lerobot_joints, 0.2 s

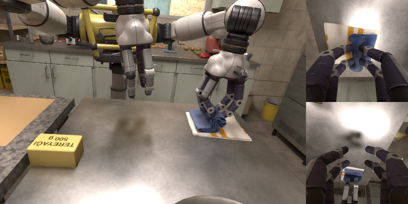R joints 107 14 -91 73 -73 90 62, 773 -6 152, 3 14 -99, -100 2 -2, 60, tips 29 -42 235, 29 43 234, -29 43 234, -29 -42 234. L joints 111 31 -112 75 -66 83 -61, 828 297 63, -1 -6 -100, -17 -98 7, 9, tips 29 15 233, 29 -20 233, -29 -19 234, -29 16 233. Torso joints 538. Camera 1391 -133 388, -87 27 -42, 26 96 9
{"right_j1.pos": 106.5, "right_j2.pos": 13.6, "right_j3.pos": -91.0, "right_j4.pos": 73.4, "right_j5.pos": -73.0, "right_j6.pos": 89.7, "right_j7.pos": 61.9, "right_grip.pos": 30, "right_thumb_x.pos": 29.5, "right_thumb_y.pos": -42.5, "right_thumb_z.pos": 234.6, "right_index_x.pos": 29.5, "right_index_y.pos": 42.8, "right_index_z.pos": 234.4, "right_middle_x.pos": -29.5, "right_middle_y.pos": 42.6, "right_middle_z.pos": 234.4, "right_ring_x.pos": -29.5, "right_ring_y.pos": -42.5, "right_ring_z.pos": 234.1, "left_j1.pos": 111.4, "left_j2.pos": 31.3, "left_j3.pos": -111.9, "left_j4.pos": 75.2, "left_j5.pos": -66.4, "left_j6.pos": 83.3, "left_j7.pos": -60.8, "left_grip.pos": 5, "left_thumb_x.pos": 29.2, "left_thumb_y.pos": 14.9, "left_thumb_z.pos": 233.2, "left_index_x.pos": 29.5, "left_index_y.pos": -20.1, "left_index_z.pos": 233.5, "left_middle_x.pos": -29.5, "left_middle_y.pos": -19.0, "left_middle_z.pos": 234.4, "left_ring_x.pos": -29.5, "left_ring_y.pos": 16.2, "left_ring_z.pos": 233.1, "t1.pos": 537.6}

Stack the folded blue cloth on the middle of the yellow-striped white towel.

{"right_j1.pos": 106.5, "right_j2.pos": 13.5, "right_j3.pos": -91.0, "right_j4.pos": 73.3, "right_j5.pos": -73.0, "right_j6.pos": 89.7, "right_j7.pos": 61.9, "right_grip.pos": 29, "right_thumb_x.pos": 29.5, "right_thumb_y.pos": -42.6, "right_thumb_z.pos": 234.6, "right_index_x.pos": 29.5, "right_index_y.pos": 42.9, "right_index_z.pos": 234.3, "right_middle_x.pos": -29.5, "right_middle_y.pos": 42.7, "right_middle_z.pos": 234.4, "right_ring_x.pos": -29.5, "right_ring_y.pos": -42.6, "right_ring_z.pos": 234.1, "left_j1.pos": 110.9, "left_j2.pos": 32.3, "left_j3.pos": -111.2, "left_j4.pos": 74.9, "left_j5.pos": -65.6, "left_j6.pos": 83.0, "left_j7.pos": -61.9, "left_grip.pos": 0, "left_thumb_x.pos": 29.1, "left_thumb_y.pos": -12.2, "left_thumb_z.pos": 220.4, "left_index_x.pos": 29.5, "left_index_y.pos": 20.1, "left_index_z.pos": 213.5, "left_middle_x.pos": -29.5, "left_middle_y.pos": 22.4, "left_middle_z.pos": 212.9, "left_ring_x.pos": -29.5, "left_ring_y.pos": -21.9, "left_ring_z.pos": 212.9, "t1.pos": 537.6}
